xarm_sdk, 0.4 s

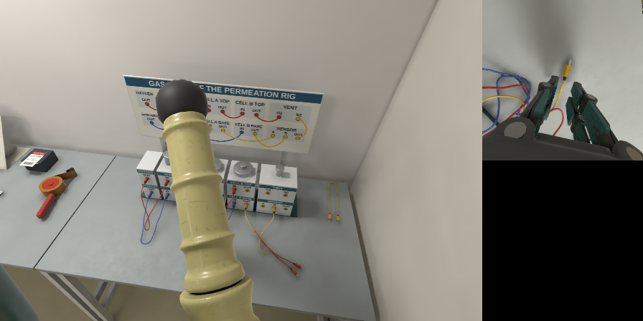R 606 -231 923, 6 2 -100, -38 92 0, 26. Camera -8 -194 1945, 69 -25 -68, -32 -95 3
arm.set_servo_cartesian([606.2, -230.6, 922.9, -179.8, 3.6, -157.6])
arm.set_gripper_position(194)

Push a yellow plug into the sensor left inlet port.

arm.set_servo_cartesian([606.6, -230.3, 914.5, -179.9, 3.7, -157.4])
